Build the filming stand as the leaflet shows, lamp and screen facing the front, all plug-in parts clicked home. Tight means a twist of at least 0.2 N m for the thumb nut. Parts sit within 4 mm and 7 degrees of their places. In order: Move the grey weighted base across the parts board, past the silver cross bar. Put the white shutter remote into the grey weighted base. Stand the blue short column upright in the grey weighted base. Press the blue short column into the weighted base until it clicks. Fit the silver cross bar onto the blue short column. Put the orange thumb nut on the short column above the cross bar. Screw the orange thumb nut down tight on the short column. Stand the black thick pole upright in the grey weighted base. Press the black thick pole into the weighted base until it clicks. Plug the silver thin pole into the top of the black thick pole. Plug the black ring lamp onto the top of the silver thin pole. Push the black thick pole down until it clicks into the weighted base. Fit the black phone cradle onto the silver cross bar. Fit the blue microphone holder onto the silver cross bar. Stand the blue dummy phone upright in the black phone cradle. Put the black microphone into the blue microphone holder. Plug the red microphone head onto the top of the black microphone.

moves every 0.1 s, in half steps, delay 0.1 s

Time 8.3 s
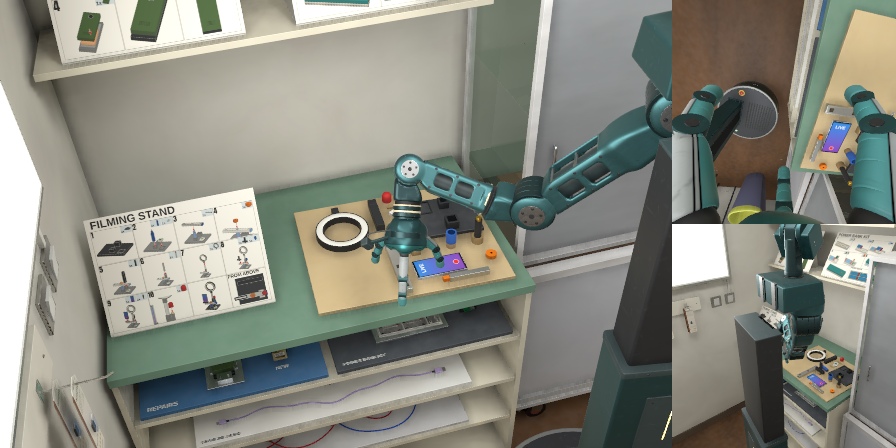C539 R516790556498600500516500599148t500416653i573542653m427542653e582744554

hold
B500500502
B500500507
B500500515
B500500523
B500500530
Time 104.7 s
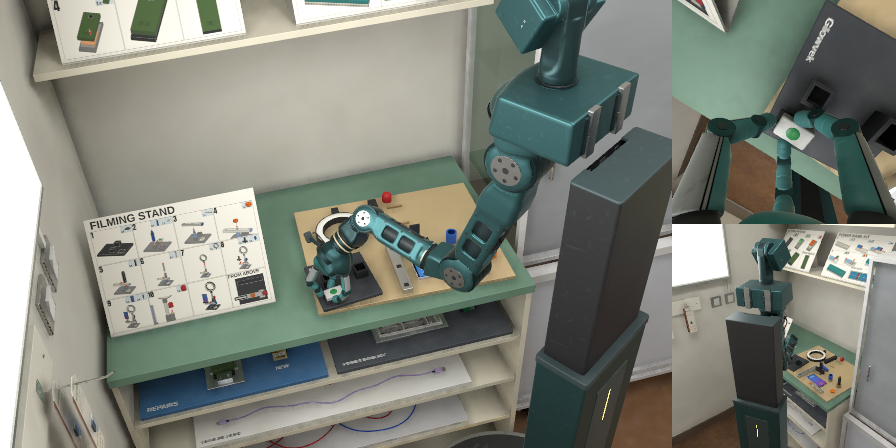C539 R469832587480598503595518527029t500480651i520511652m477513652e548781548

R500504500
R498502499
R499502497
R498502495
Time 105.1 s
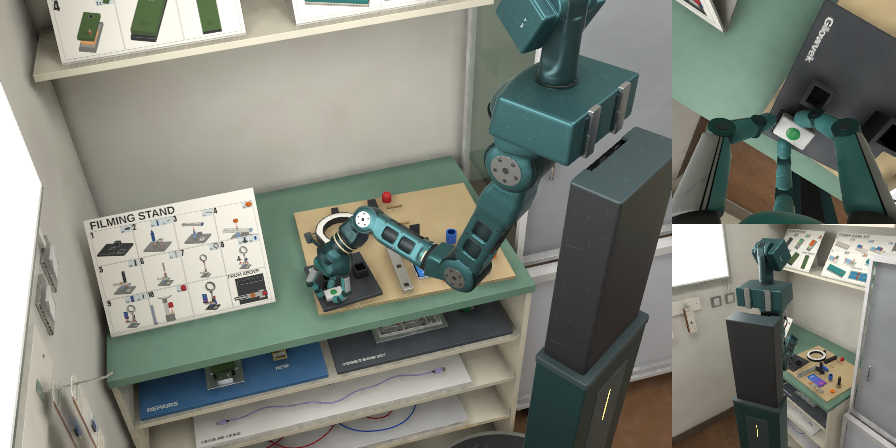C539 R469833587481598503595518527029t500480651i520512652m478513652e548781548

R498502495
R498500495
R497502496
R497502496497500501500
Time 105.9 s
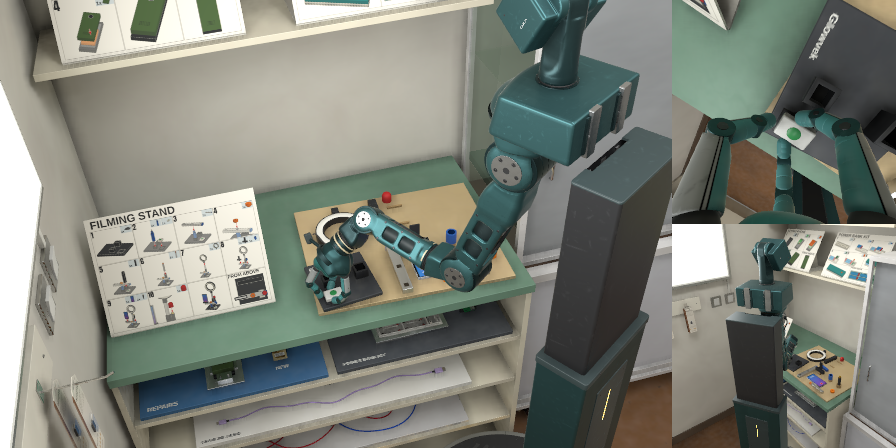C539 R469833586480598500594520527029t500480651i521512652m479512651e547780549

R502506505486500506500
R502506505488500505500
R499508506492500503500
R499508506495500502500
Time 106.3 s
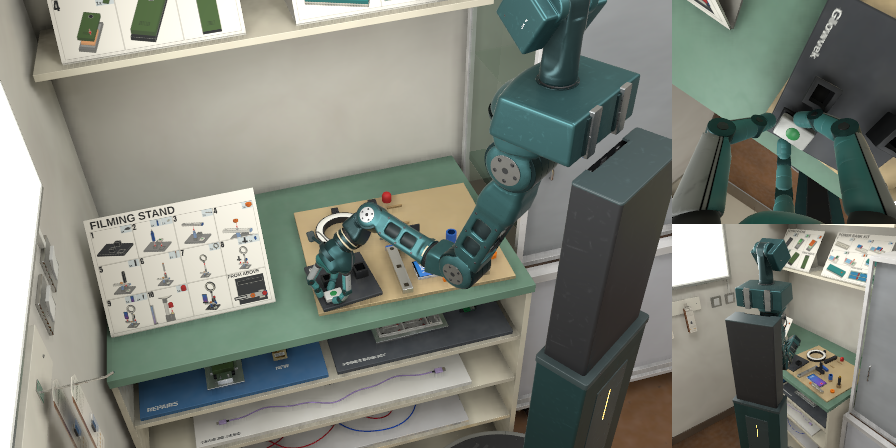C539 R469833587476597492593525525029t500480651i519511652m477513652e547780551

hold
hold
hold
hold
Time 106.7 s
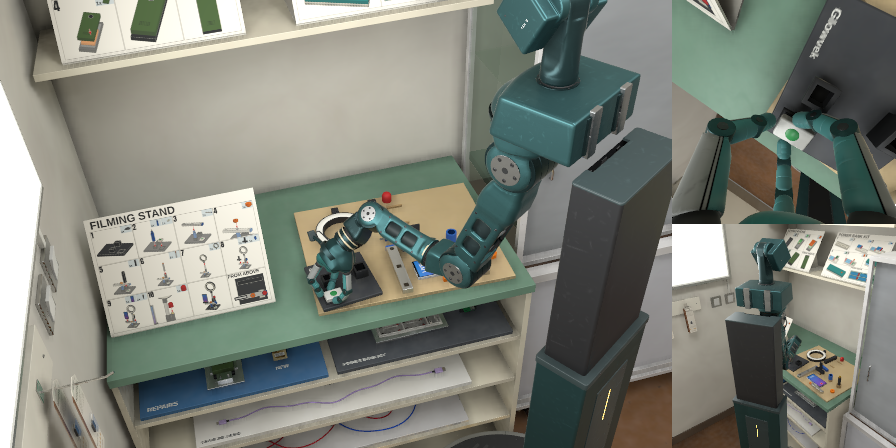C539 R469833587475596491593527524028t500480651i518510651m476514652e547780551

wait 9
R499506506498498499500
hold
hold
R498506508497498501500
hold
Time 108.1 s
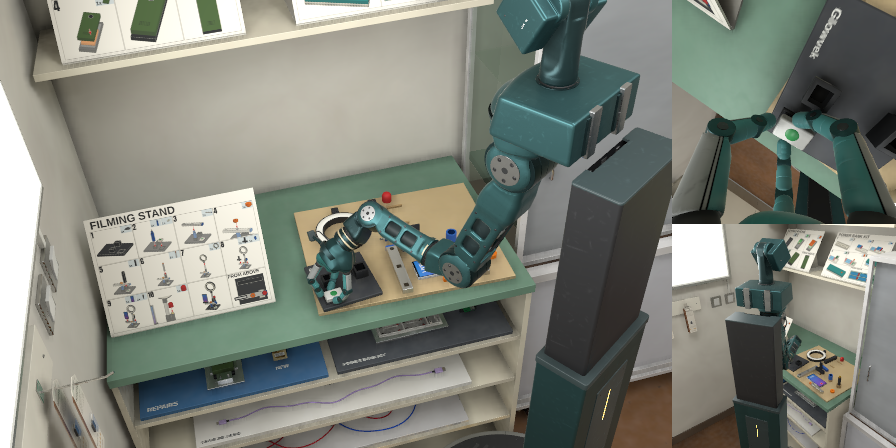C539 R469833587475596491593526524028t500480651i518510651m476514652e547780551

hold
hold
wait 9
R498506508498500499500
R498506508498502499500
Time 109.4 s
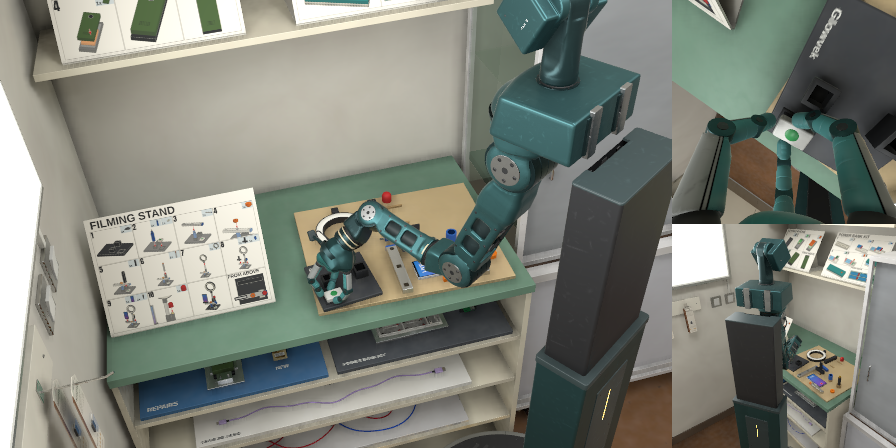C539 R469833587475596490593527525028t500480651i517510651m476514653e547780551

hold
R498506508500502500500
hold
hold
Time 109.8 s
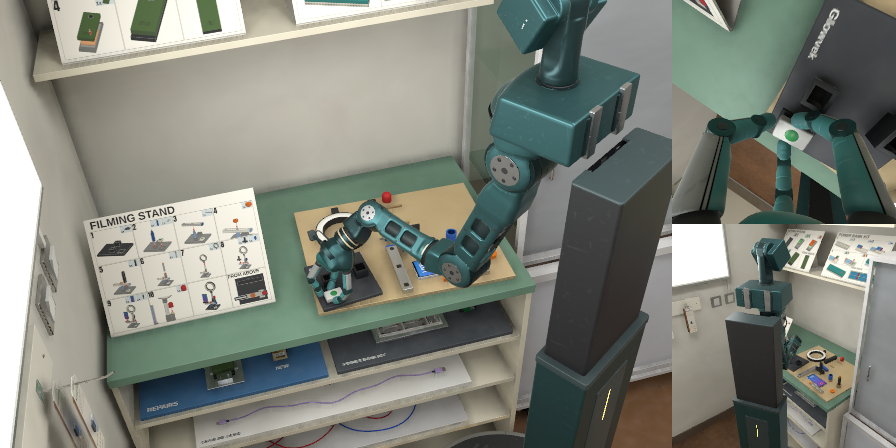C539 R469833587475596491594526523028t500480651i517510651m475514653e547780551

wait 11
R499504511498502499500
R499504511498504499500
R499506511499506502500
hold
R500504509500502500500
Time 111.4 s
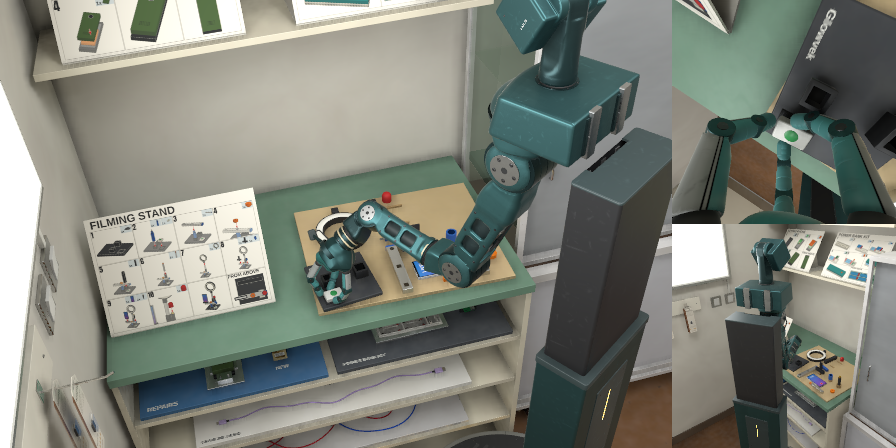C539 R469833588475596491594526521028t500480651i515509650m474515653e547780551

hold
hold
hold
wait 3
R499502506497498501500
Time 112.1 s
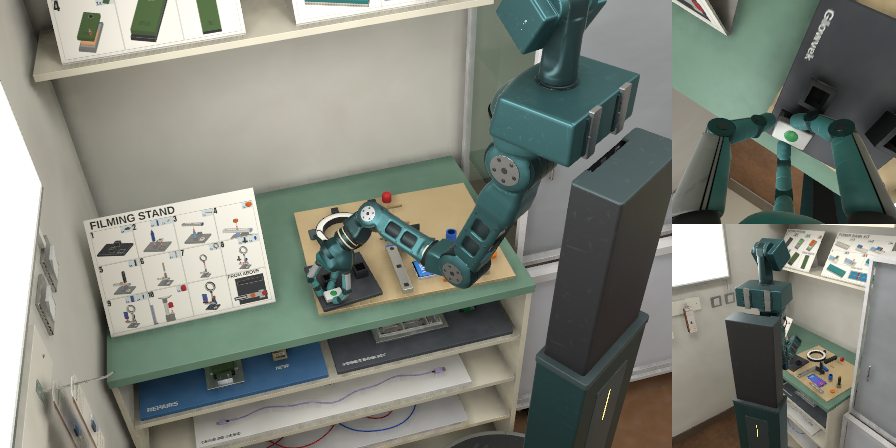C539 R469833588475596491594526520028t500480651i515509650m474515653e547780551

R500500504496496500500
R499498502496494498500
R500498500496494498500
hold
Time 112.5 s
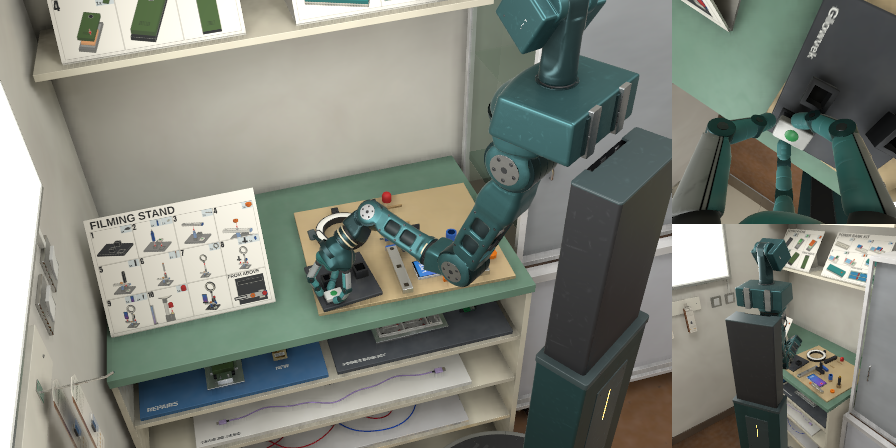C539 R469832587476596489594526523029t500480651i517510651m475514653e547780552

hold
hold
hold
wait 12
R499498502503500499500
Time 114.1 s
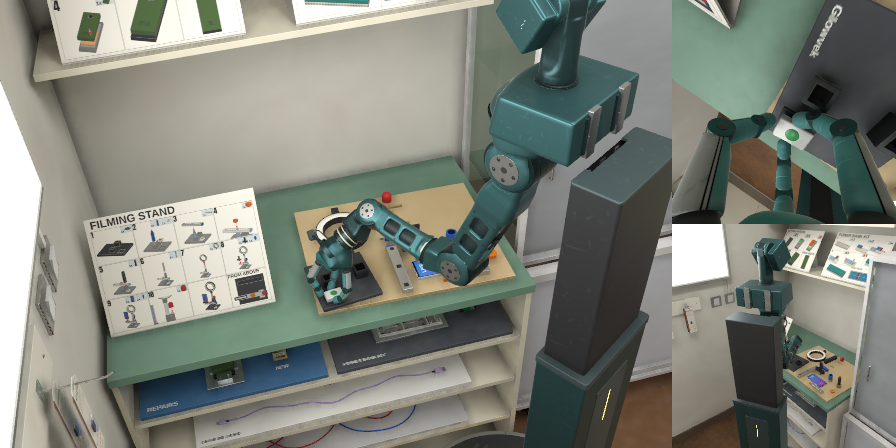C539 R469832587476596487594526523029t500480651i518510651m476514653e546779552

R498498504508500497500
R498498504513500495500
R499498502518502495500
R498500499516502495500
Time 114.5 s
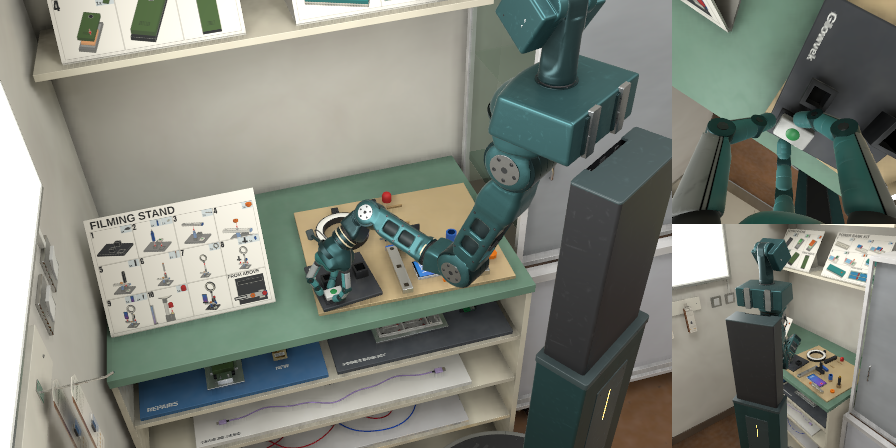C539 R469832588478597494594522525029t500480651i519511652m477513652e547780551

R498500499513500495500
R500502500
R500506500503500499500
hold
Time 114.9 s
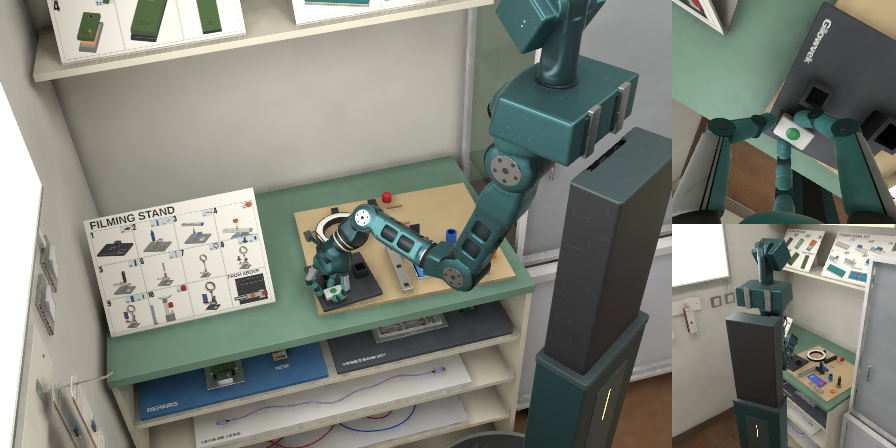C539 R469832588481598502595518526029t500480651i520511652m477513652e547780549

hold
R500500500
R499500497
R497500496
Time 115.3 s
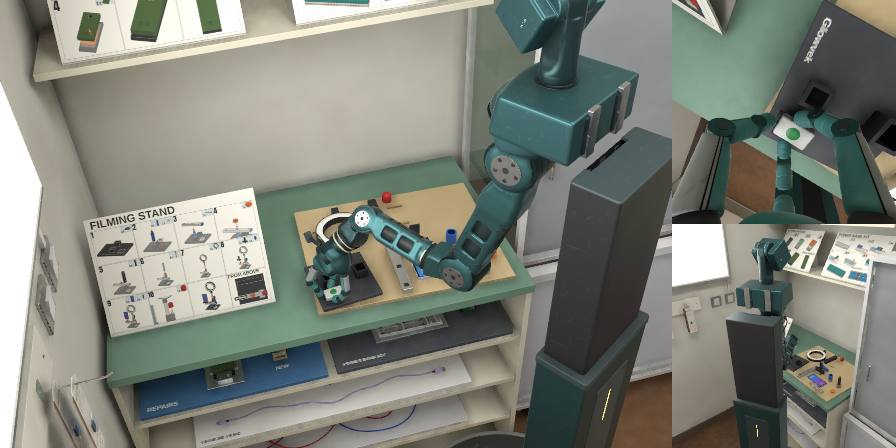C539 R469833588481598502595518526029t500480651i520511652m477513652e547780549

R498500495
R497500496
hold
R498502499497500501500
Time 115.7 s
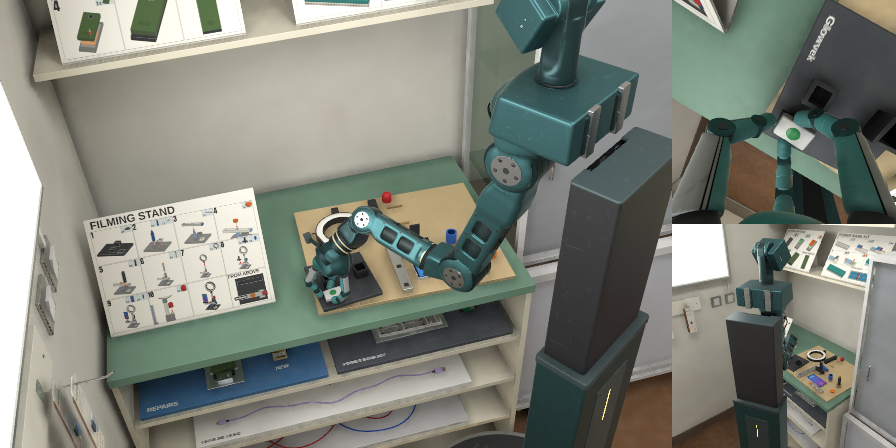C539 R469833587481598502595518526029t500480651i520512652m478513652e547780548

R500502500495500502500
R499502502492500503500
R501504503488500505500
R503504504486500506500i495497498
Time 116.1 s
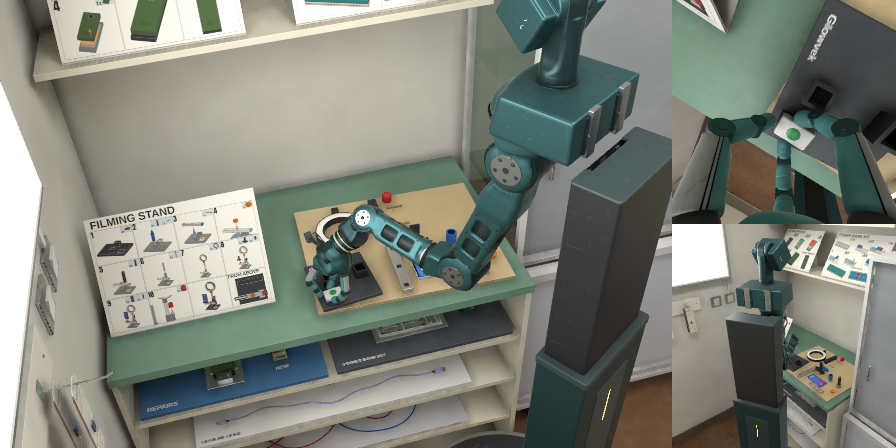C539 R469833587480598498595520525029t500480651i520511652m478513652e547780549

R502506505487500505500
R502510505489500504500
R502510505492500503500
hold
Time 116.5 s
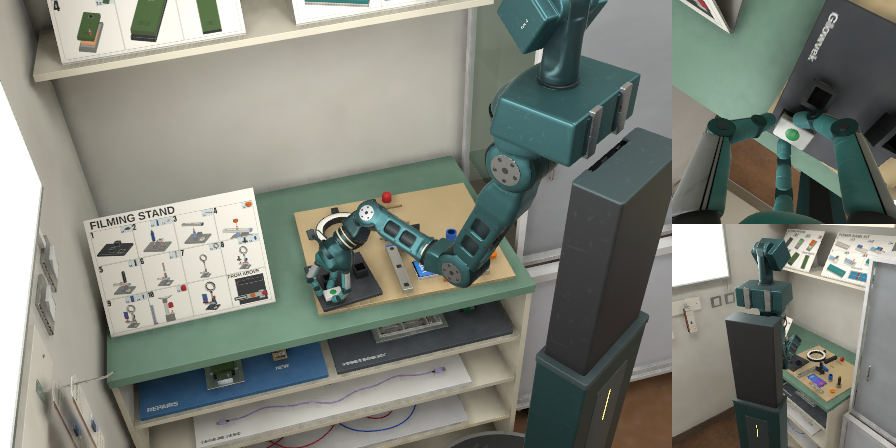C539 R469832587476597491594526523029t500480651i518511651m476514652e547780551

hold
hold
hold
hold
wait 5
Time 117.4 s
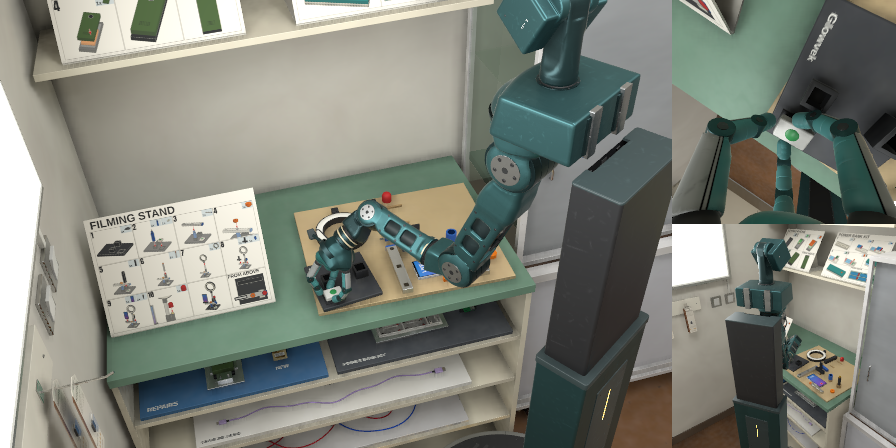C539 R469832588475596491594526523029t500480651i518510651m476514653e547780551

hold
hold
hold
R502510501
hold
R502508501
hold
hold
hold
hold
R502508501
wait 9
R503506499
hold
R504504502
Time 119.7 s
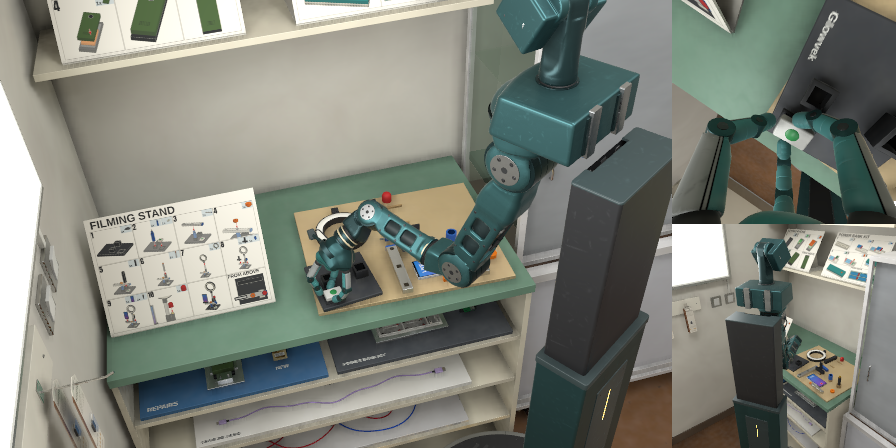C539 R469832587475596490594526523029t500480651i518510651m476514653e547780551

hold
hold
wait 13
R498504504
hold
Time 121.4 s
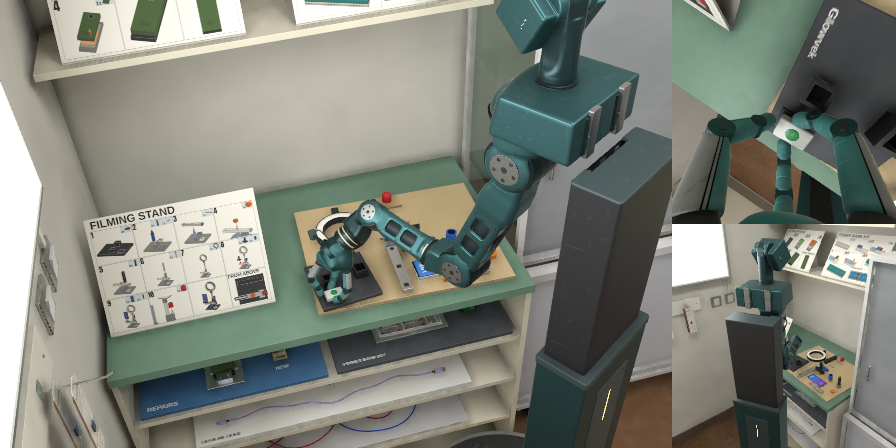C539 R469832587476596490594526523029t500480651i518510651m476514653e547780551

hold
hold
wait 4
R498502504496500498500
R496502504
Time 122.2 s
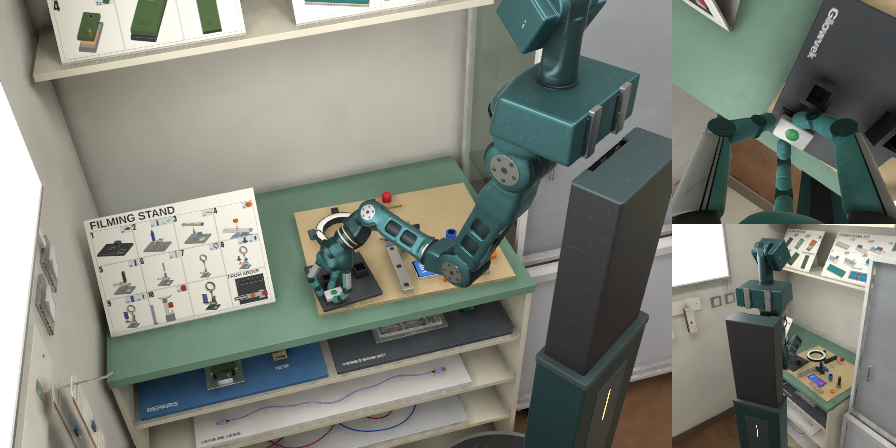C539 R469832587476596490594526523029t500480651i518510651m476514653e547780551

R495500506496500500500
R495500506496500500500
hold
hold
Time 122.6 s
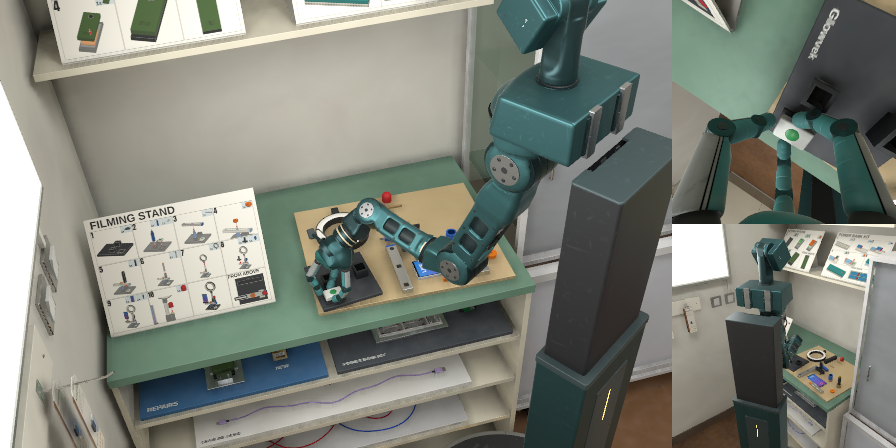C539 R469832587476596487594526522029t500480651i518510651m476514653e546779552

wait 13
R498502504503498499500
R498502504508498497500
R501502503515498496500
R503502499518500495500
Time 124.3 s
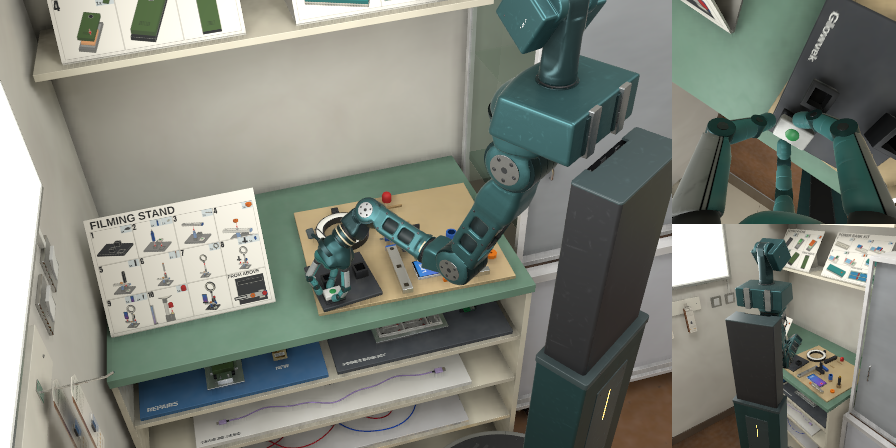C539 R469832588477597489594525523029t500480651i518511651m476514653e546779552

R501504498518500495500
R501504498513500495500
R501506498
R500506500503500499500
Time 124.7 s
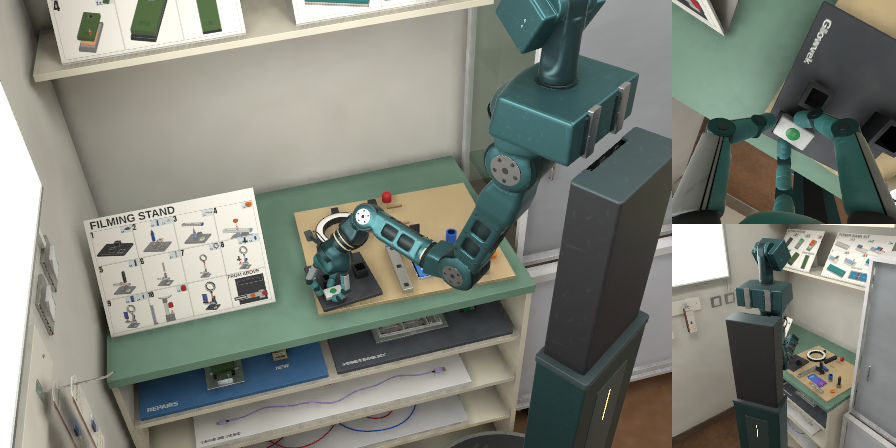C539 R469832588480598501595519525029t500480651i520511652m477513652e547780549

hold
hold
R498504499
hold
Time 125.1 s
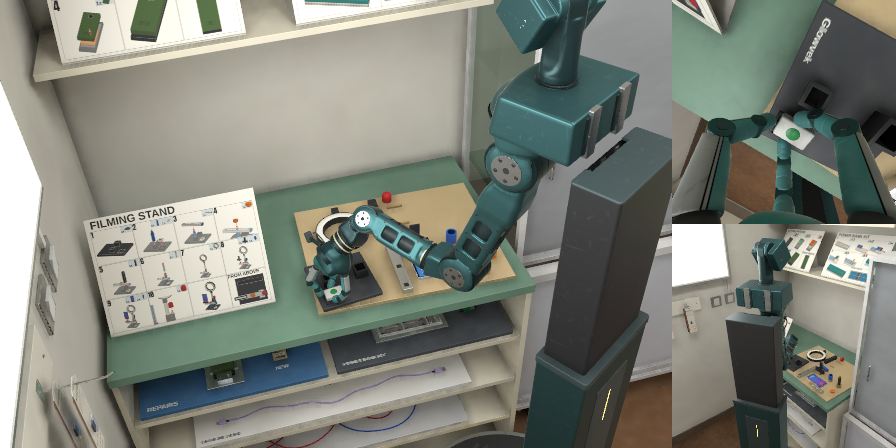C539 R469833588481598502595518526029t500480651i520511652m477513652e547780549

R497504496
R496504494
hold
R497502496
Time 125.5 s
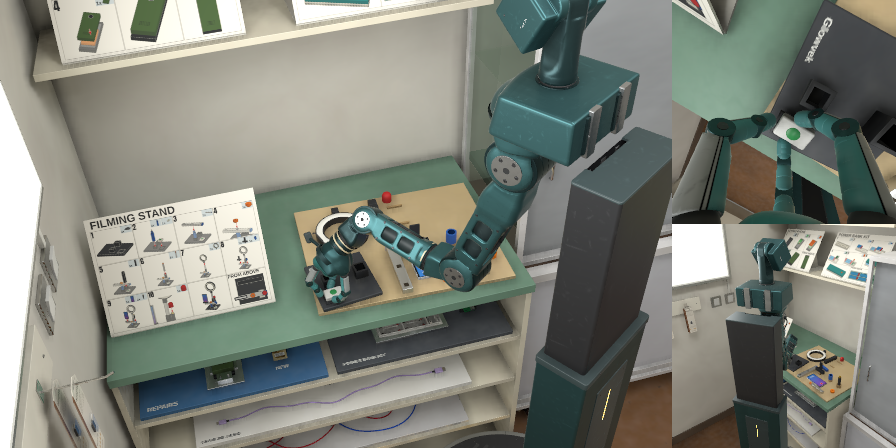C539 R469833587481598502595518526029t500480651i520512652m478513652e547780548

R499502497497498501500
R498504499495498502500
R499504502491500505500
R501506503487500505500
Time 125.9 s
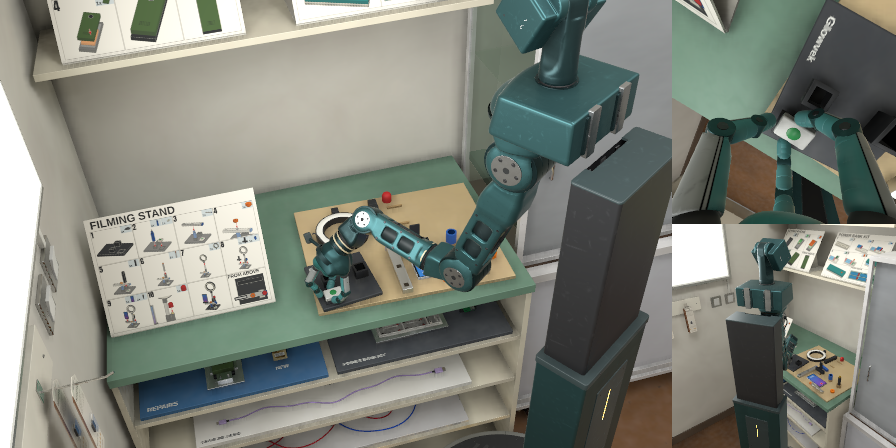C539 R469833587480598501595519526029t500480651i520512652m478513652e547780549

R500508504484500505500
R502510505484500505500
R502512505487500505500
hold
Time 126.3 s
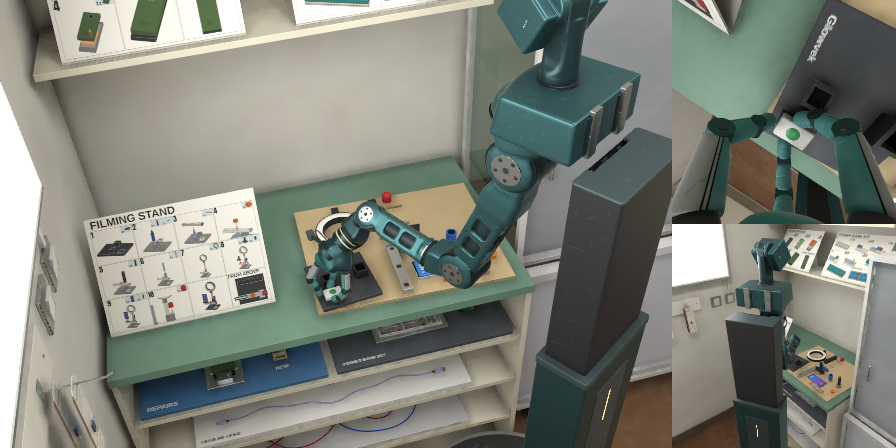C539 R469832588476597494594525524029t500480651i519511651m477513652e547780551

R500516500493498501500
R500516500
hold
hold
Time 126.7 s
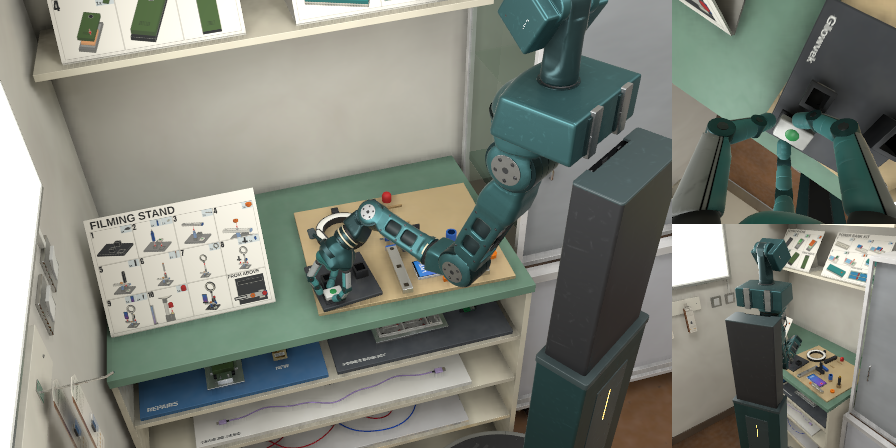C539 R469832588474596491593527524029t500480651i518510651m476514653e547780551

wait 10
R501514498
R501514498494500499500
R502514496
hold
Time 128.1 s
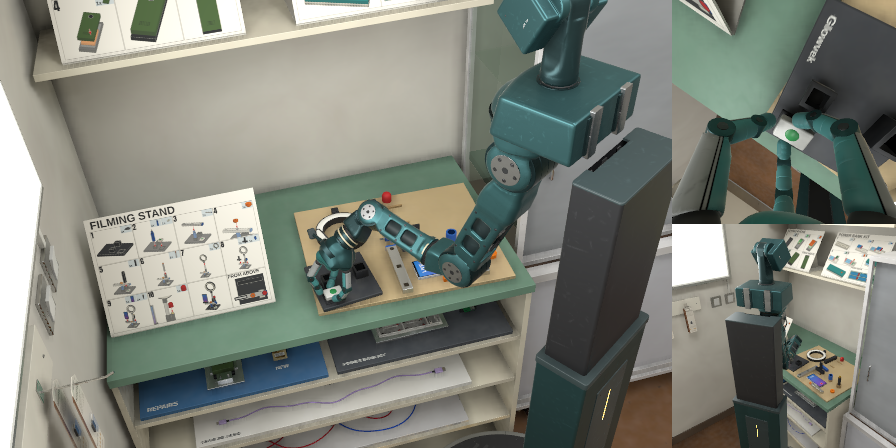C539 R469832588475596491593527524029t500480651i518510651m476514653e547780551

R502512496496500498500
R502512496
hold
R500510500496500500500
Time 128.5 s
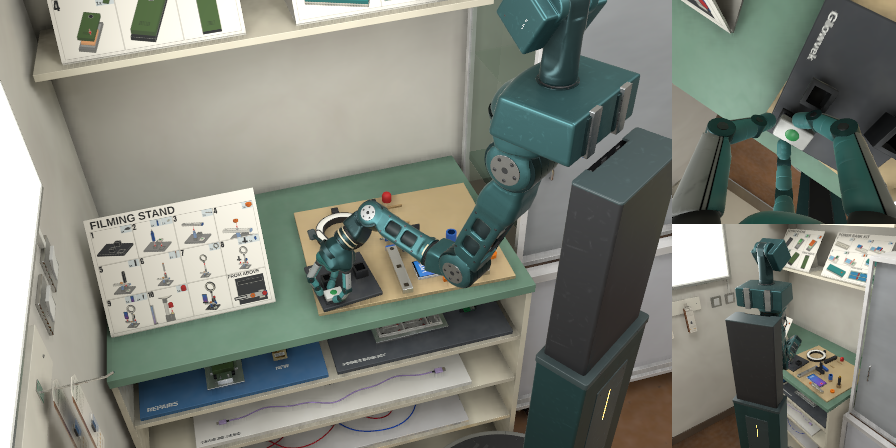C539 R469832587475596491594526523029t500480651i518510651m476514653e547780551

hold
hold
hold
hold
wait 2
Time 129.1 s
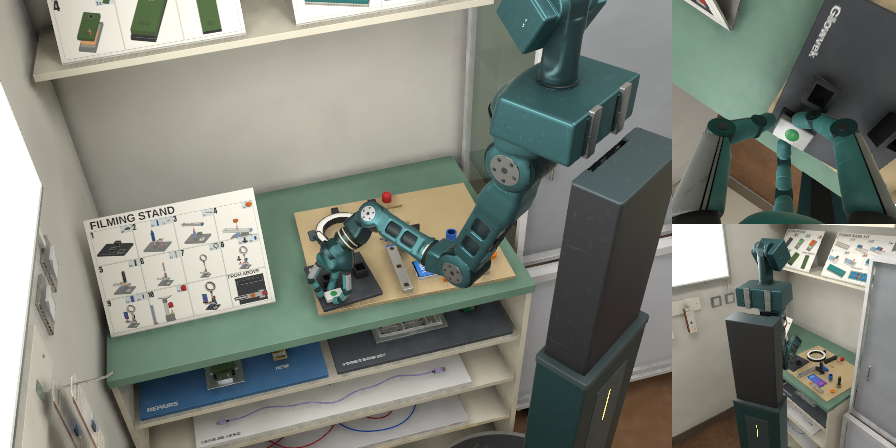C539 R469833587475596490594527523029t500480651i518510651m476514652e547780551

hold
hold
hold
hold
hold
hold
hold
R499506506
R498506508
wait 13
R498506508
hold
R497506510
R497506510500500500500
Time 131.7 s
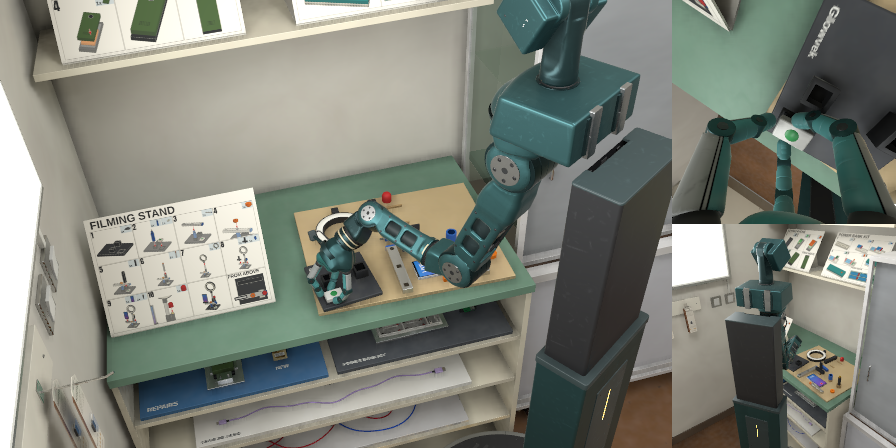C539 R469833587475596490594527522028t500480651i517510651m476514652e547780551

hold
R497506510
hold
hold
R497506510
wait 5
R497504510497498501500
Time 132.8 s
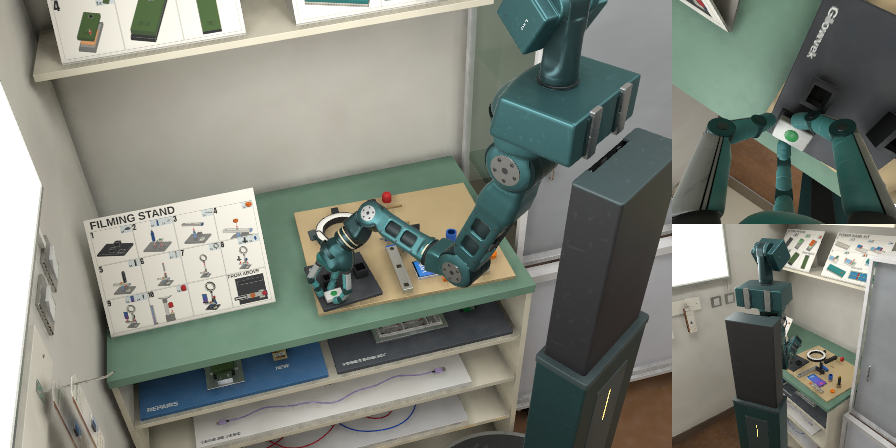C539 R469833587475596490594526522028t500480651i516509651m475514653e547780551

R498502508
R498500508496498498500
R498500508496498498500
R498498508
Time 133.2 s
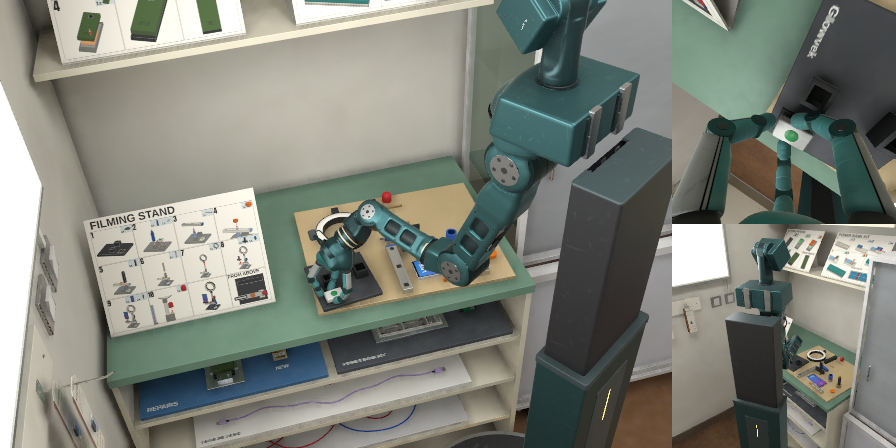C539 R469833587476596488594526522028t500480651i516509651m475515653e547779552

hold
hold
R499500506
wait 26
R499500506503500499500
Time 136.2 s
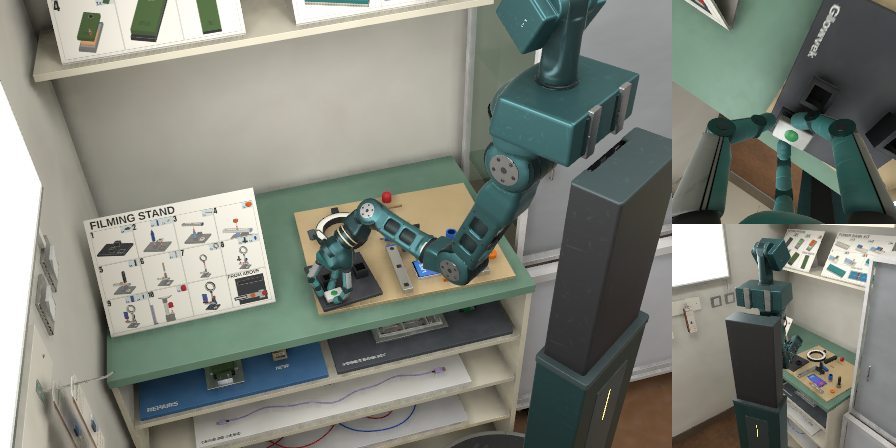C539 R469833587476596487594526522028t500480651i516509651m475515653e546779552

R498498508507502499500
R496496507512504499500
R497496505514506498500
R498498504512506499500i498499499
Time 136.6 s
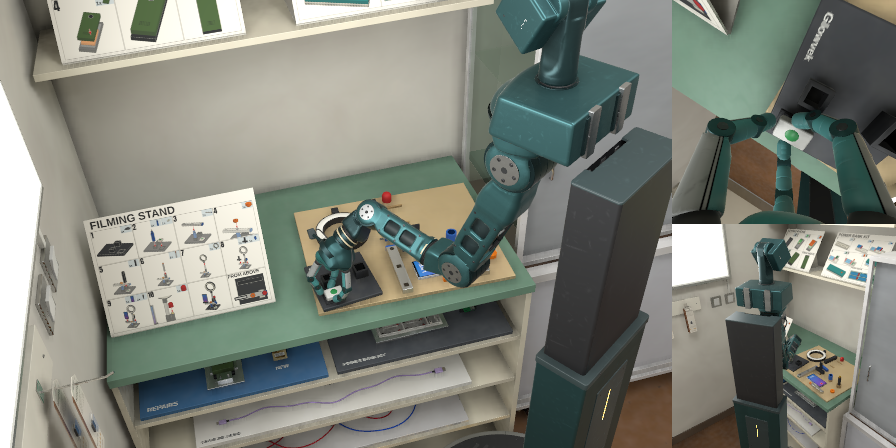C539 R469832588477597493595524522029t500480651i518510651m476514653e547780551

R500498500509504500500
R500498500
hold
hold
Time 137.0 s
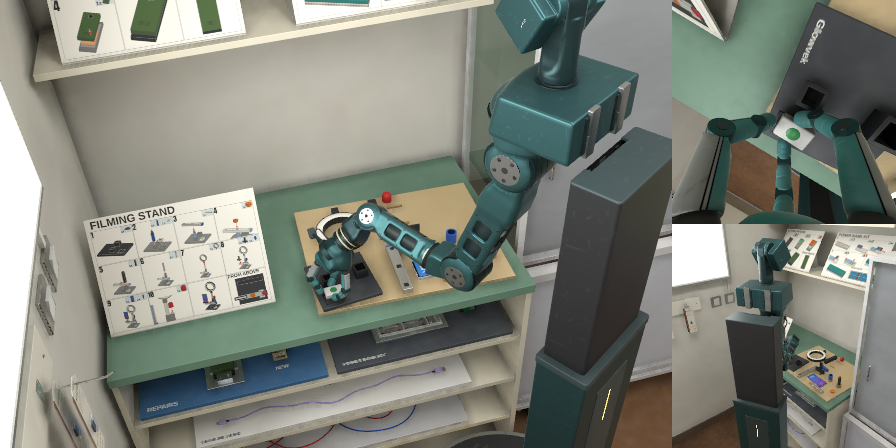C539 R469832589477597499595523521029t500480651i520511652m477513652e548781549

hold
hold
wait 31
R501500498503498499500
R500500496504494500500
